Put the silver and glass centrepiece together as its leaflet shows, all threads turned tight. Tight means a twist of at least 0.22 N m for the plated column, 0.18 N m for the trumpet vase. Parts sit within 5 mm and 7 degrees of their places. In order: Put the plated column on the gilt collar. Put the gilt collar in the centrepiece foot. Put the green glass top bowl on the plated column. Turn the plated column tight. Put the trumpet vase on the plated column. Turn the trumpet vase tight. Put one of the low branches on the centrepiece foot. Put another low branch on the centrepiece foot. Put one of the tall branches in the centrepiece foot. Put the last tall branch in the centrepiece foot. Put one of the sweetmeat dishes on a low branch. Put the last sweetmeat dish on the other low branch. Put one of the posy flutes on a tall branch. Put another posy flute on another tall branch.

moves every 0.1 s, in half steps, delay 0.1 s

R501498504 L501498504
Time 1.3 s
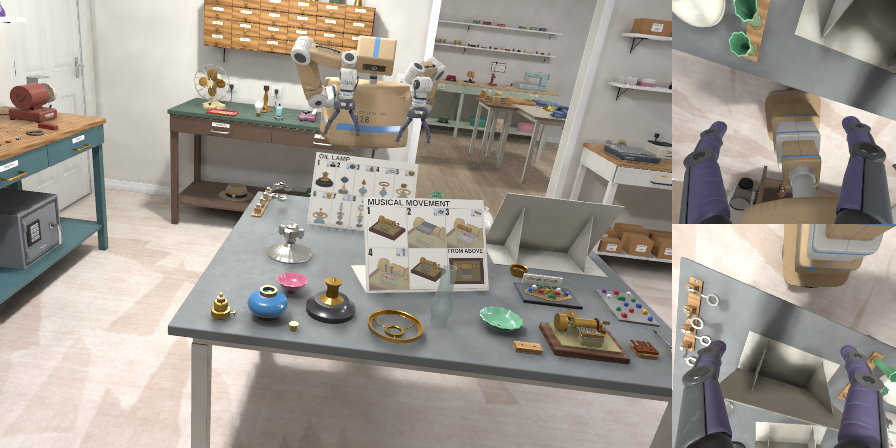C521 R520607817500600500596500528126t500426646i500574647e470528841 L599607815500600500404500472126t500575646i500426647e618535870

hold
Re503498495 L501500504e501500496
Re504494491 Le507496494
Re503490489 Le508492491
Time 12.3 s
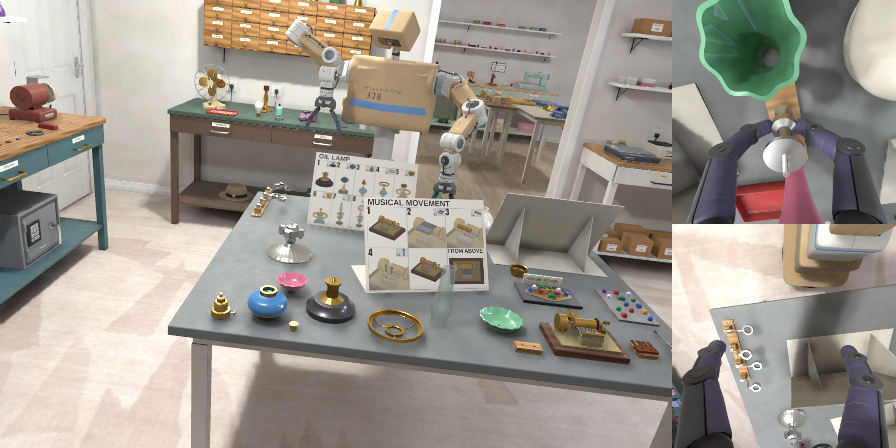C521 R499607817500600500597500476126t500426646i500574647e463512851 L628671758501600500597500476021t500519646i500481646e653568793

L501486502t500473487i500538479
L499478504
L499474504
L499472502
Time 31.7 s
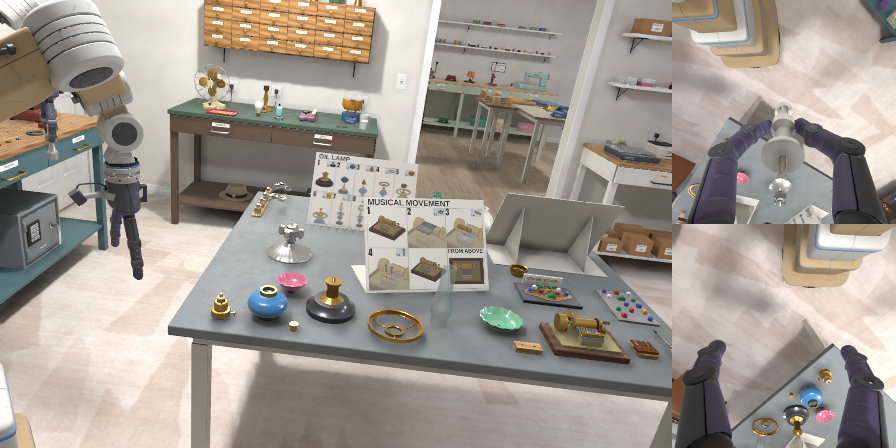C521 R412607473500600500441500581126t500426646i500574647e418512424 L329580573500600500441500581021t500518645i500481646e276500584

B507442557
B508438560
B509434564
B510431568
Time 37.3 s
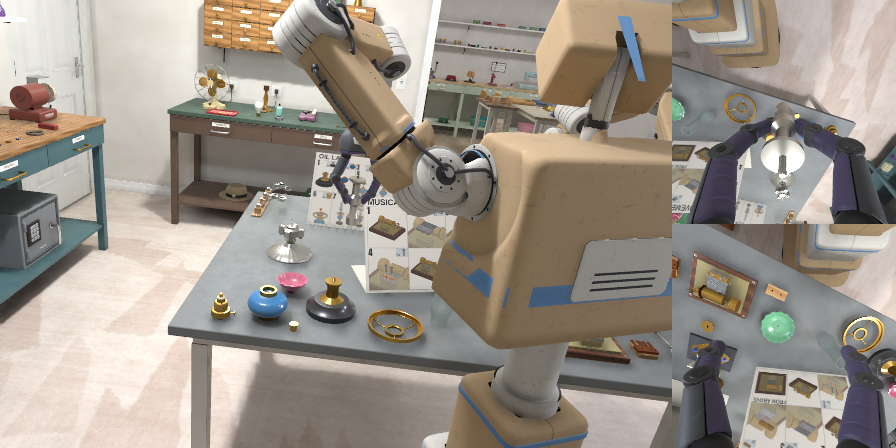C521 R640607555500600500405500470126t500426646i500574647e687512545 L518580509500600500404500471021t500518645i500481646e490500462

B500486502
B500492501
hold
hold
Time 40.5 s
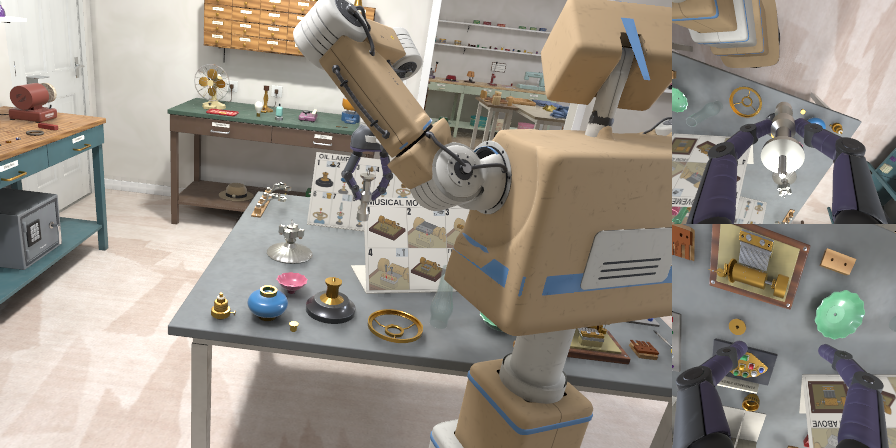C521 R673639581500600499401500483079t500451646i500547647e713540561 L523580517500600500405500468021t500518645i500481646e496500469

R569568530502510499500t500502500i500499500
R569566530502512499500t500501500i500503500
R570568532504512501500t500501500i500509501
R568570532504512501500t500501500i500505500
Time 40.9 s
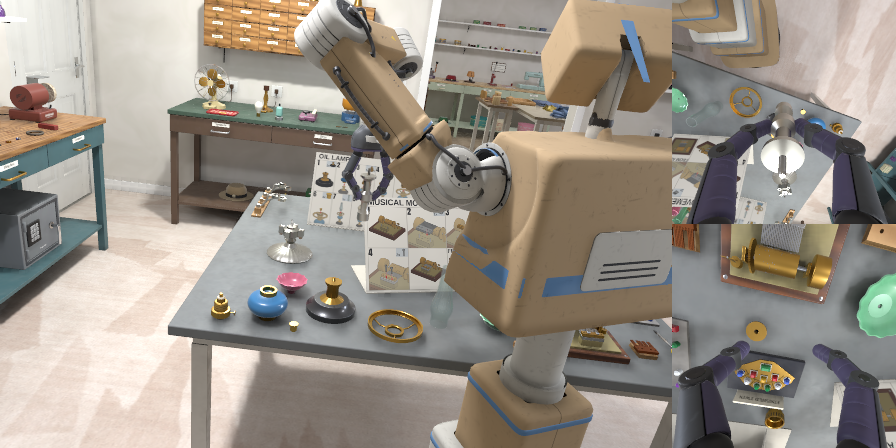C521 R688654588500600499400500491073t500452646i500542647e718550558 L523580517500600500405500468021t500518645i500481646e496501468

R565568529502510499500
R545558520502506499500
R522546510
R505532503502502501500
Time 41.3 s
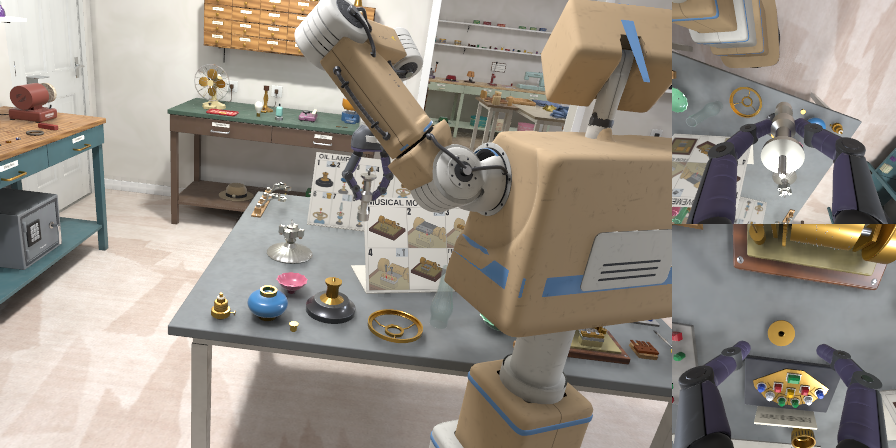C521 R700668594500600499400500497075t500454646i500545647e717559558 L523580517500600500405500468021t500518645i500481646e496501469

R500520500
R498508499
R498500499502500499500
hold
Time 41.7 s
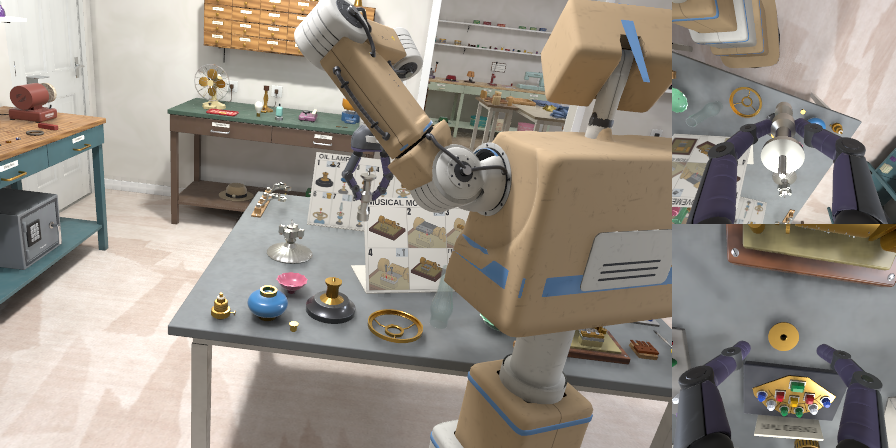C521 R700673594500600500400500498075t500454646i500545647e715563559 L523580517500600500405500468021t500518645i500481646e496501469

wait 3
R499494496
R499492496
hold
hold
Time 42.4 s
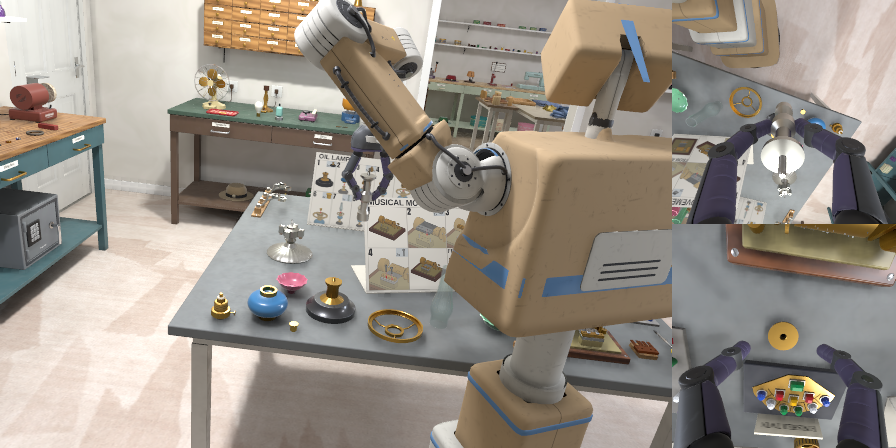C521 R700672594500600500400500498075t500454646i500545647e716562558 L523580517500600500405500468021t500518645i500481646e496501469

hold
R500514500t500505500i500495500
R501532502
R501540502t500504500i500495500
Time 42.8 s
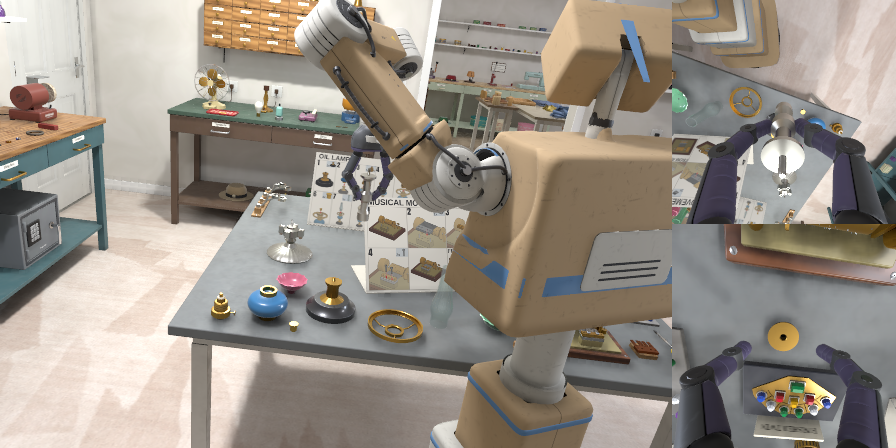C521 R700674595500600500400500498071t500456646i500543647e715563559 L523580517500600500405500468021t500518645i500481646e496501469

R500538500t500502500i500496500
R499530498t500512498i500483497
R499524496t500505499i500493499
R499512498t500499500i500503500
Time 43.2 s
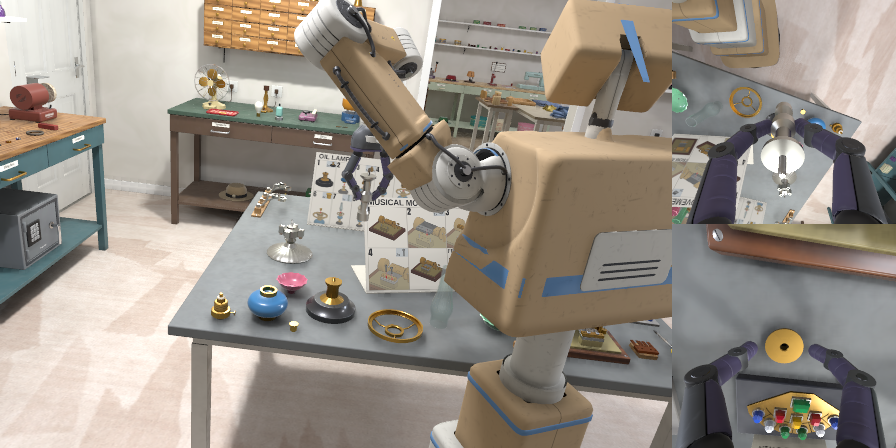C521 R700683595500600500400500498051t500465645i500532645e711570559 L523580517500600500405500468021t500518645i500481646e496501469

hold
R499496498
hold
Rt500505500i500495500
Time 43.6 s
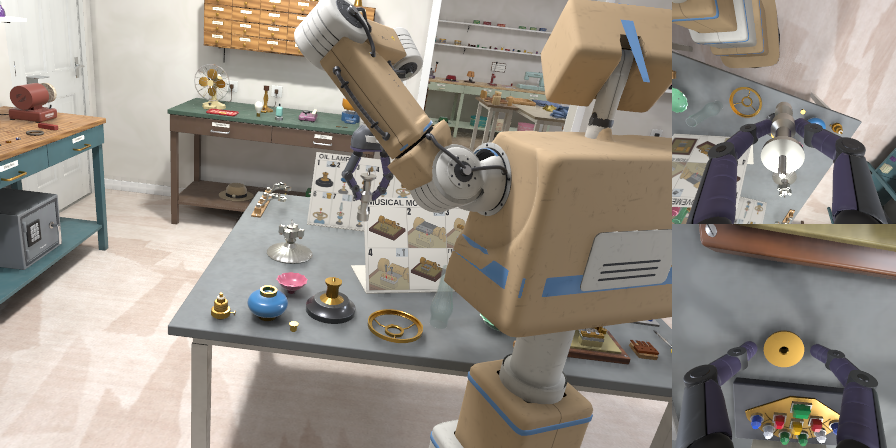C521 R700684595500600500400500498060t500461646i500538646e710571559 L523580517500600500405500468021t500518645i500481646e496501469

hold
Rt500505500
Rt500505500i500495500
Rt500505500i500495500
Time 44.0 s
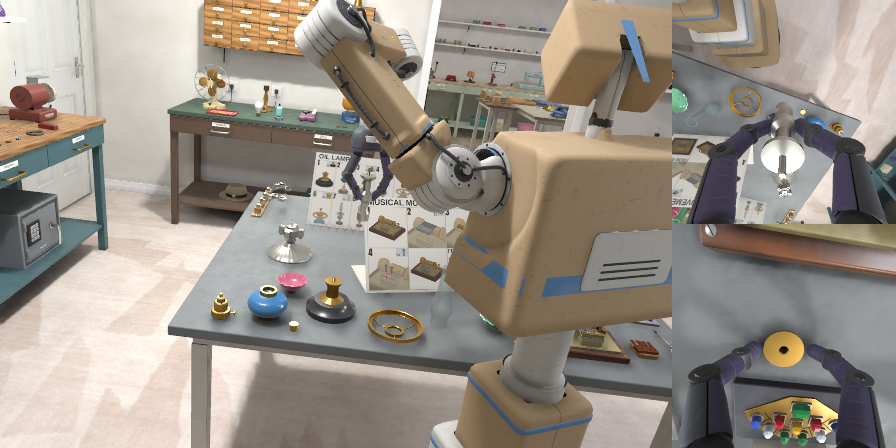C521 R700684595500600500400500498050t500467646i500533646e710571559 L523580517500600500405500468021t500518645i500481646e496501469

Rt500505500
Rt500505500i500496500
Rt500505500i500496500
Rt500501500i500499500
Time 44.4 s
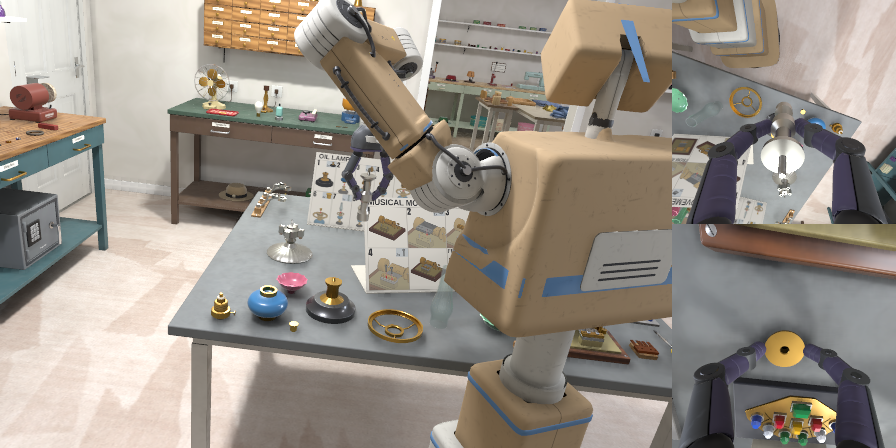C521 R700684595500600500400500498041t500472646i500529646e710571559 L523580517500600500405500468021t500518645i500481646e496501469

Rt500505498i500492498
Rt500510497i500484496
Rt500513496i500480494 Lt500475488i500539478
hold
R499486498t500514496i500480494
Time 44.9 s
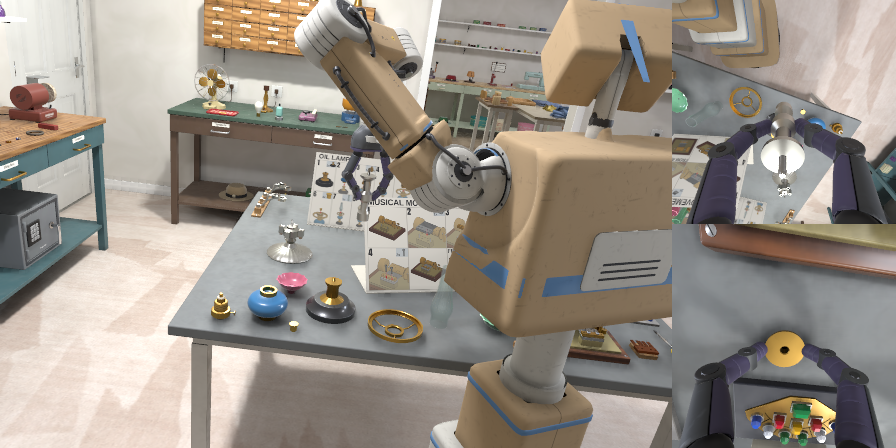C521 R700684595500600500400500498038t500473646i500527646e710571559 L523580517500600500405500468021t500518645i500481646e496501469

R499476498
R499472496
R499474496
R501482498
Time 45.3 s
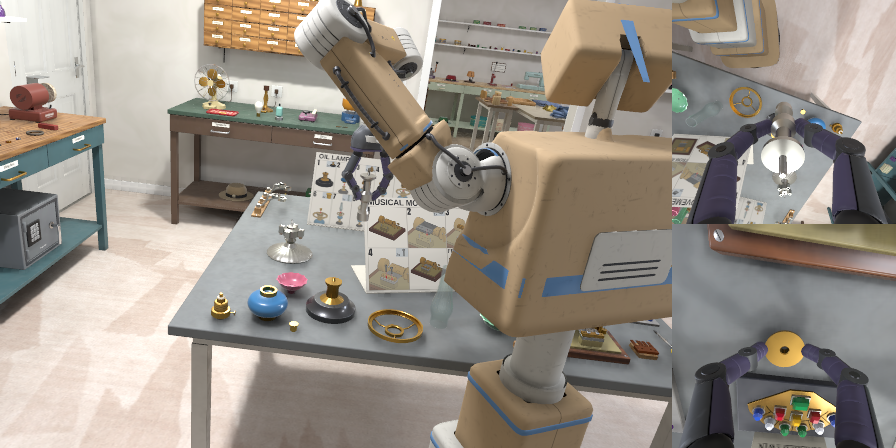C521 R700681595500600501400500498037t500474646i500527646e712569559 L523580517500600500405500468021t500518645i500481646e496501469

hold
R499496498
hold
R498492499
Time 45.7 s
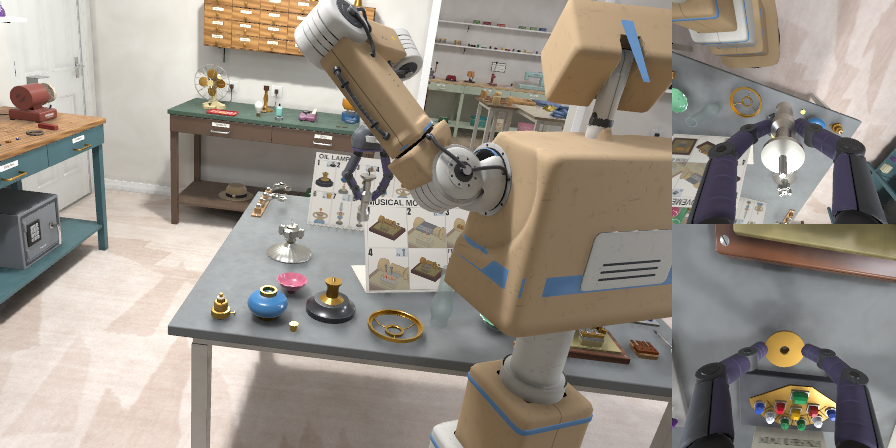C521 R700679595500600500400500498037t500474646i500527646e712567559 L523580517500600500405500468021t500518645i500481646e496501469

R496470499
R494442500500498500500
R486416502500494500500
R478400504500490500500
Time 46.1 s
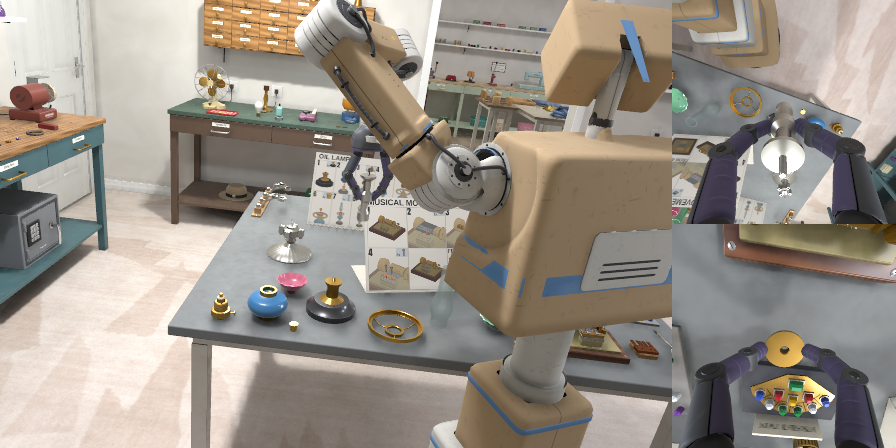C521 R699671596500600501400500497037t500474646i500527646e715564559 L523580517500600500405500468021t500518645i500481646e496501469

R468392503498486501500
R458396500498484499500
R443402496498482499500
R433412491500478500500
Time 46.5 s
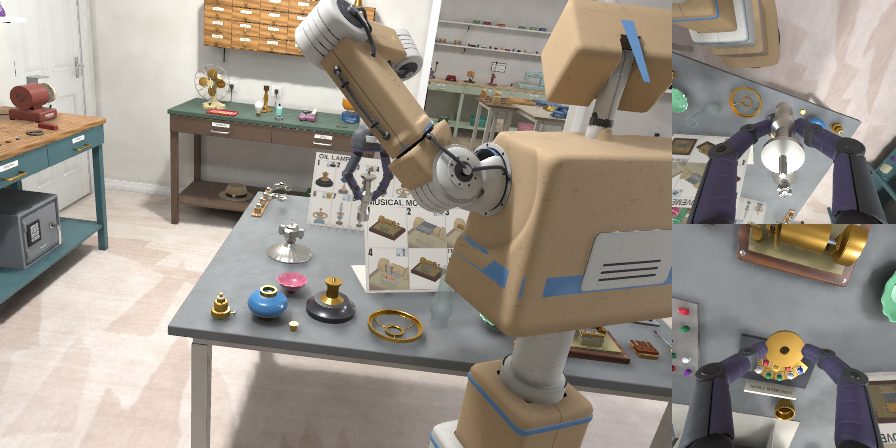C521 R692650596500600501401500487037t500474646i500527646e718552558 L523580517500600500405500468021t500518645i500481646e496501469

R423416485500474500500
R422420483498472501500e463454517
R425416485498470501500
R433414486498470501500e456446515
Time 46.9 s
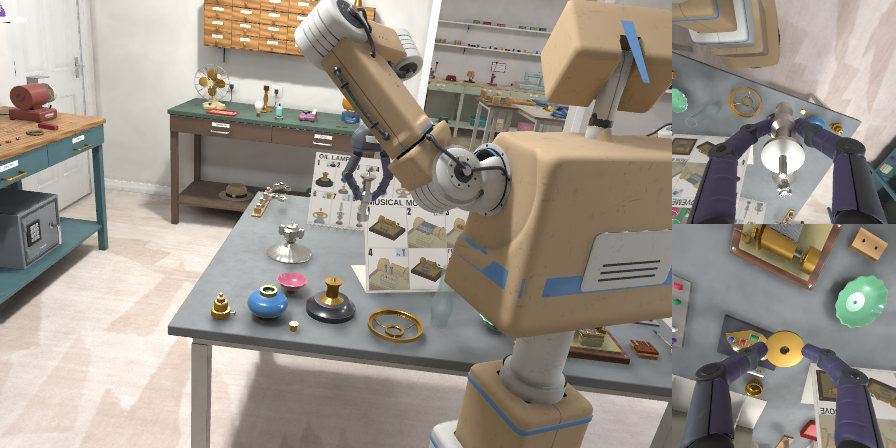C521 R677634594500600501405500469037t500474646i500527646e714543560 L523580517500600500405500468021t500518645i500481646e496501469

R448426486498476499500e465444508
R463446488500484500500
R481470491500490500500
L501496498
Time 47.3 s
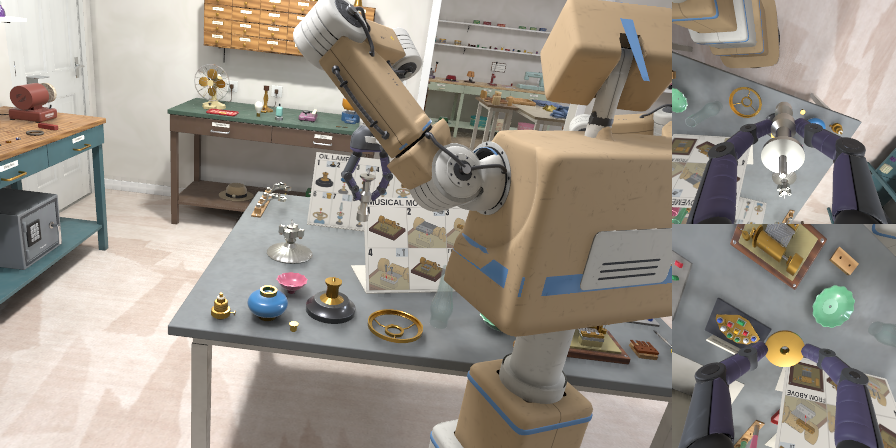C521 R667621592500600501411500455037t500474646i500527646e708533561 L523580517500600500405500468021t500518645i500481646e496500469

hold
hold
R499496498
hold
B500502500
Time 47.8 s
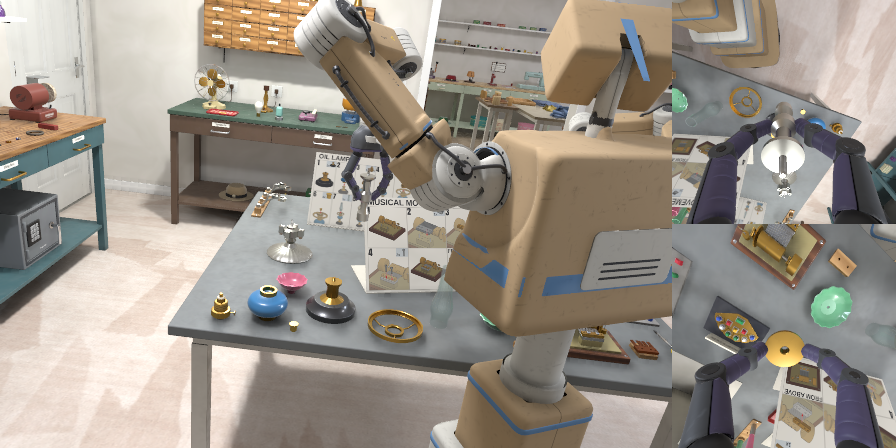C521 R667620592500600501411500454037t500474646i500527646e708532561 L523580517500600500405500468021t500518645i500481646e496500469

B500509500
B500518500
B500528500
B500537500
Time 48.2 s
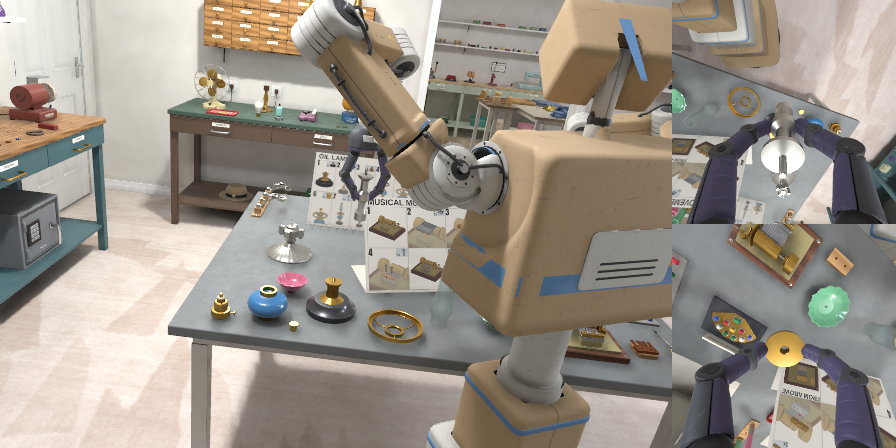C521 R664620591499600501411500454037t500474646i500527646e704532560 L520580516500600500405500468021t500518645i500481646e493500467

B500546500
B501552500
B501558500
B500566500
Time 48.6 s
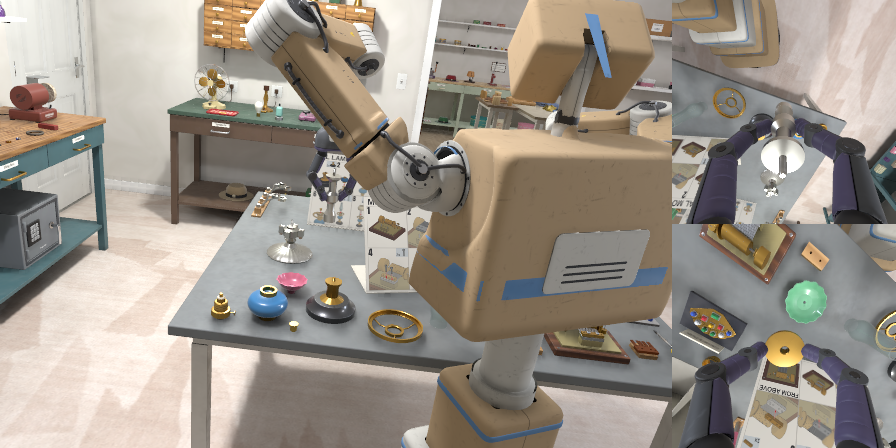C521 R646620585500600501411500454037t500474646i500527646e687532554 L502580509500600500405500468021t500518645i500481646e475501461

B500568500
B500572500
B500571501
B500570501
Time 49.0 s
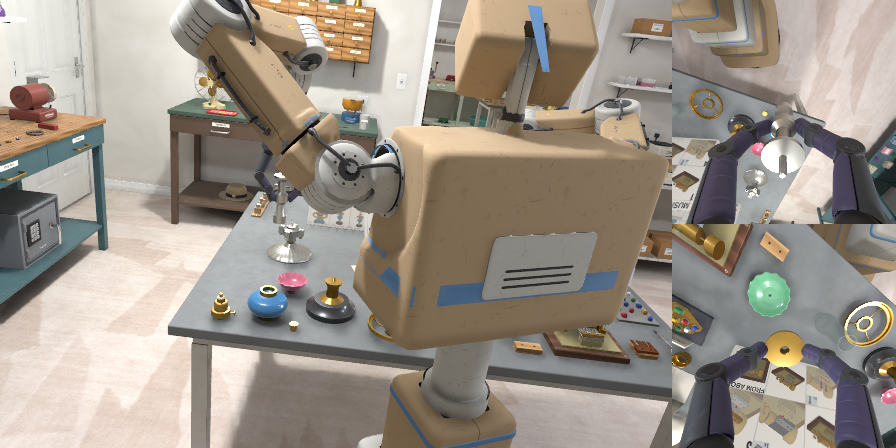C521 R619620575500600501411500454037t500474646i500527646e660532545 L475580500500600500405500468021t500518645i500481646e448500452

B500570500
B500566500
B500560500
B501556500
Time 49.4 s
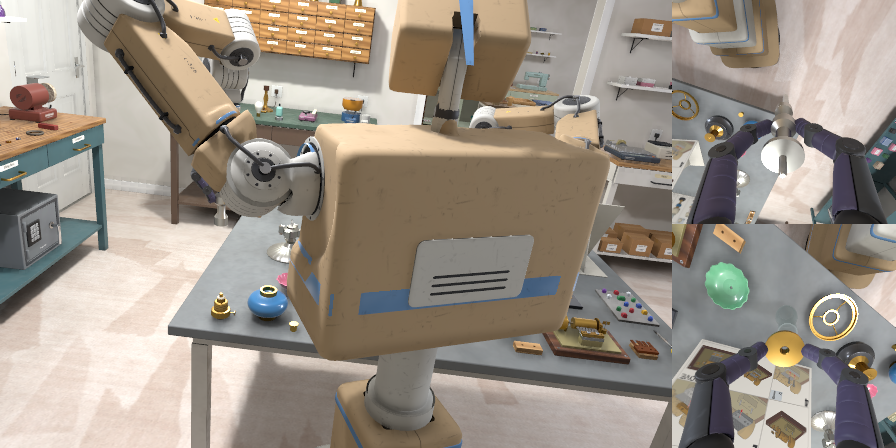C521 R592620566500600501411500454037t500474646i500527646e633532536 L448580491500600500405500468021t500518645i500481646e422500443

B501549500
B500539500
B500530500
B500521500
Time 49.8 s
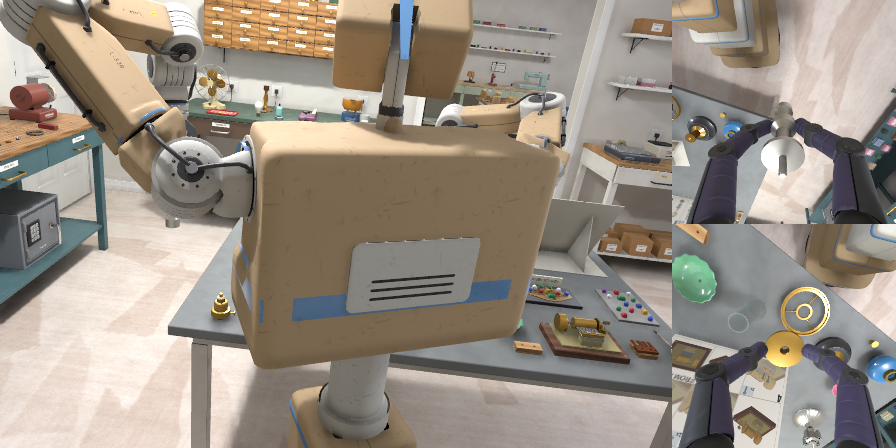C521 R572620559500600501411500454037t500474646i500527646e613532529 L428580484501600500405501468021t500518645i500481646e402500436

B500511500
B500507498
B500514491
B501528482
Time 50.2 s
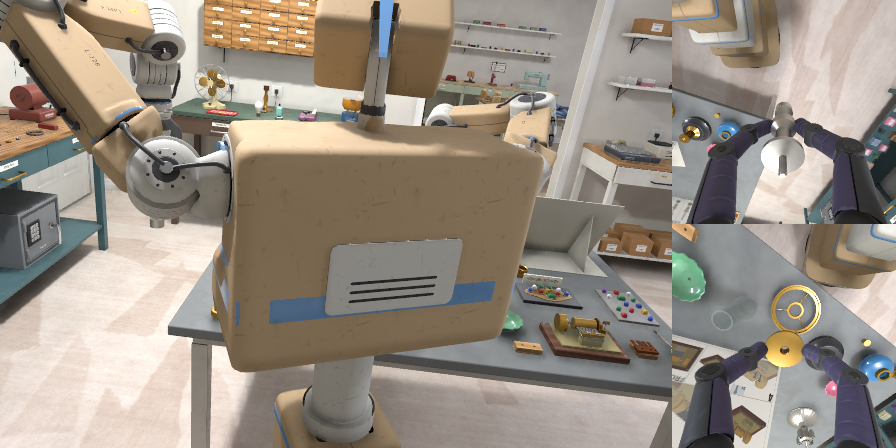C521 R567620557500600501411500454037t500474646i500527646e608532527 L423580482500600500405500468021t500518645i500481646e396500434

B501541474
B502552468
B503558464
B503563461
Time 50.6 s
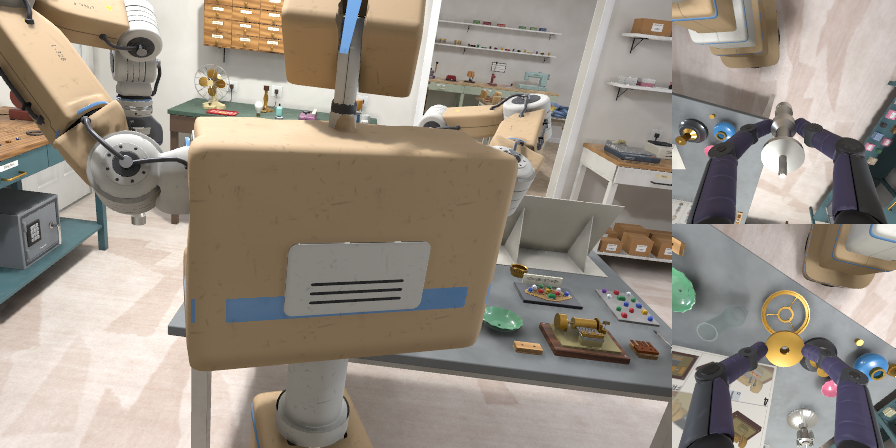C521 R560620549500600501408500460037t500474646i500527646e598532516 L411580484500600500403500474021t500518645i500481646e381501437

B503563461
B503558464
B502551469
B501540475
